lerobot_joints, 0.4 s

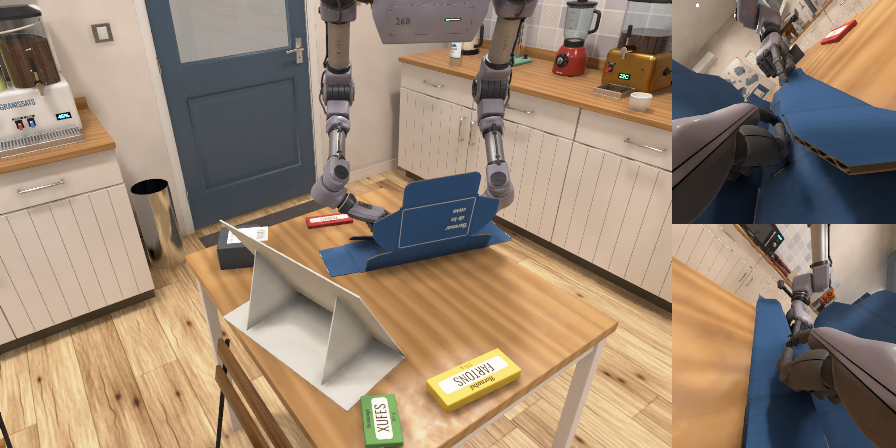R joints -30 3 93 63 -69 -118, 148 -117 27, 14 29 -95, 0 96 29, 0, tips 32 78 95, 28 120 116, 5 40 64, -11 37 59, -27 36 55. L joints -30 -1 84 71 -50 -119, 160 88 -9, 24 -24 -94, -33 89 -31, 0, tips 33 -78 94, 26 -110 121, 5 -40 64, -11 -38 59, -27 -36 55. Torso joints 689. Base. Camera 1379 -161 810, -86 -6 -51, -5 100 -4
{"right_j1.pos": -29.6, "right_j2.pos": 3.0, "right_j3.pos": 92.8, "right_j4.pos": 63.0, "right_j5.pos": -68.5, "right_j6.pos": -117.8, "right_grip.pos": 0, "right_thumb_x.pos": 32.4, "right_thumb_y.pos": 77.6, "right_thumb_z.pos": 94.6, "right_index_x.pos": 27.5, "right_index_y.pos": 119.8, "right_index_z.pos": 116.3, "right_middle_x.pos": 5.0, "right_middle_y.pos": 40.0, "right_middle_z.pos": 63.8, "right_ring_x.pos": -11.2, "right_ring_y.pos": 37.4, "right_ring_z.pos": 59.1, "right_little_x.pos": -26.8, "right_little_y.pos": 36.2, "right_little_z.pos": 54.7, "left_j1.pos": -29.9, "left_j2.pos": -1.2, "left_j3.pos": 84.2, "left_j4.pos": 71.1, "left_j5.pos": -49.6, "left_j6.pos": -119.5, "left_grip.pos": 0, "left_thumb_x.pos": 32.6, "left_thumb_y.pos": -78.2, "left_thumb_z.pos": 94.4, "left_index_x.pos": 26.5, "left_index_y.pos": -110.4, "left_index_z.pos": 121.2, "left_middle_x.pos": 5.0, "left_middle_y.pos": -40.1, "left_middle_z.pos": 63.5, "left_ring_x.pos": -11.2, "left_ring_y.pos": -37.6, "left_ring_z.pos": 58.9, "left_little_x.pos": -26.9, "left_little_y.pos": -36.2, "left_little_z.pos": 54.5, "t1.pos": 688.9, "forward.pos": 0.0, "left.pos": 0.0, "turn_left.pos": 0.0}

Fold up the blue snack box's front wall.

{"right_j1.pos": -30.8, "right_j2.pos": 2.1, "right_j3.pos": 94.9, "right_j4.pos": 59.9, "right_j5.pos": -68.0, "right_j6.pos": -115.9, "right_grip.pos": 0, "right_thumb_x.pos": 32.8, "right_thumb_y.pos": 77.6, "right_thumb_z.pos": 95.0, "right_index_x.pos": 25.4, "right_index_y.pos": 102.2, "right_index_z.pos": 123.8, "right_middle_x.pos": 5.0, "right_middle_y.pos": 40.1, "right_middle_z.pos": 64.0, "right_ring_x.pos": -11.0, "right_ring_y.pos": 36.9, "right_ring_z.pos": 59.4, "right_little_x.pos": -26.6, "right_little_y.pos": 36.2, "right_little_z.pos": 54.7, "left_j1.pos": -29.9, "left_j2.pos": -2.3, "left_j3.pos": 83.8, "left_j4.pos": 66.3, "left_j5.pos": -48.2, "left_j6.pos": -118.4, "left_grip.pos": 0, "left_thumb_x.pos": 32.6, "left_thumb_y.pos": -78.3, "left_thumb_z.pos": 94.2, "left_index_x.pos": 23.6, "left_index_y.pos": -84.3, "left_index_z.pos": 126.8, "left_middle_x.pos": 5.0, "left_middle_y.pos": -39.6, "left_middle_z.pos": 63.9, "left_ring_x.pos": -11.1, "left_ring_y.pos": -37.6, "left_ring_z.pos": 58.8, "left_little_x.pos": -26.6, "left_little_y.pos": -36.3, "left_little_z.pos": 54.5, "t1.pos": 687.7, "forward.pos": 0.0, "left.pos": 0.0, "turn_left.pos": 0.0}
